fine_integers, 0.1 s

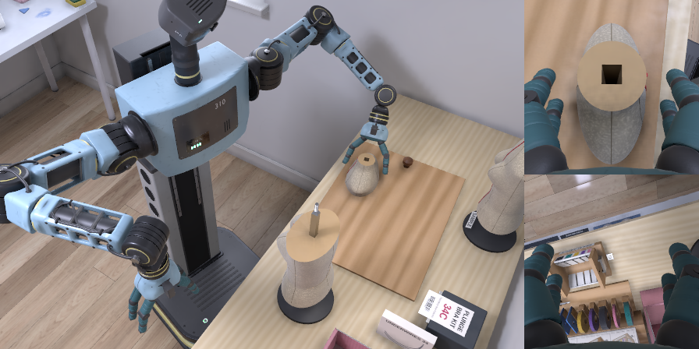R 409 -345 1053, 0 0 -100, 0 100 0, 112, tips 19 -66 131, 19 66 131, -19 66 131, -19 -66 131. L 326 434 860, 29 -58 -76, -89 -45 0, 111, tips 19 63 132, 19 -64 131, -19 -64 131, -19 64 131. Base. Camera 924 -525 1996, -51 45 -74, 66 75 0
40900,-34511,105304,-21,-31402,11,11170,1858,-6584,13116,1857,6568,13122,-1857,6568,13122,-1857,-6568,13122,32646,43405,86005,22626,-13851,8228,11066,1887,6276,13158,1857,-6409,13098,-1857,-6376,13133,-1857,6446,13102,0,0,0

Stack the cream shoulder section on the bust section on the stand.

40891,-34517,105300,-22,-31407,1,11170,1858,-6583,13117,1857,6567,13122,-1857,6567,13122,-1857,-6567,13122,32950,42771,84031,22681,-13878,8217,10313,1887,5875,13156,1857,-5922,13095,-1857,-5971,13109,-1857,5948,13099,-13,-4,-1
